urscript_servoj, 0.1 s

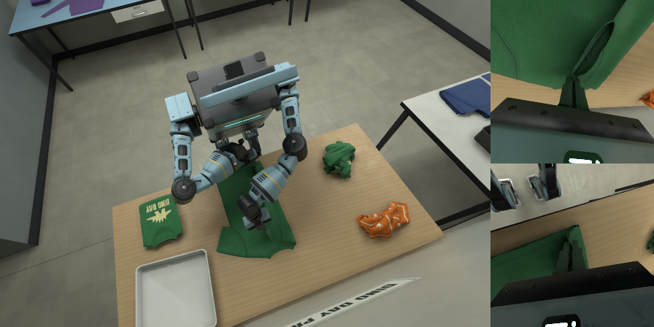R joints 111 19 -110 140 -127 60 -51, 241 21 47, -1 43 -90, 0 90 43, 4. L joints 117 -12 -104 57 -106 84 -109, 596 -65 77, 33 22 -92, -3 97 22, 3. Torso joints 390. Base. Camera 821 -157 1131, -48 10 -87, 33 94 -7
servoj([1.9392, 0.3393, -1.9173, 2.4465, -2.2170, 1.0479, -0.8905]) # right
rq_move(246) # right
servoj([2.0454, -0.2009, -1.8168, 0.9958, -1.8484, 1.4584, -1.8950]) # left
rq_move(248) # left
set_torso([0.390])
set_base([0.000, 0.000, 0.0000])

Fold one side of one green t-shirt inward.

servoj([1.9098, 0.3757, -1.9349, 2.4522, -2.2749, 1.0158, -0.9033]) # right
rq_move(242) # right
servoj([2.0093, -0.2484, -1.8509, 0.9385, -1.8811, 1.4350, -1.8841]) # left
rq_move(242) # left
set_base([0.000, 0.000, -0.0001])
